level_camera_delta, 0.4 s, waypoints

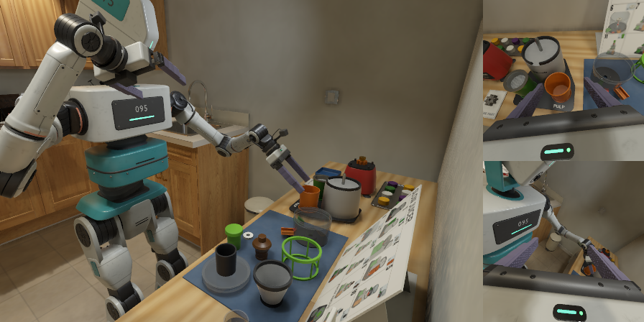R -227 47 759, 28 41 87, 94 -29 -17, 128. L 240 409 924, 67 69 -29, -40 0 -92, 104. Base. Camera 531, 0 33 95, 100 -1 0

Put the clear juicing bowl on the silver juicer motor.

R500500499 L453488403499519500500
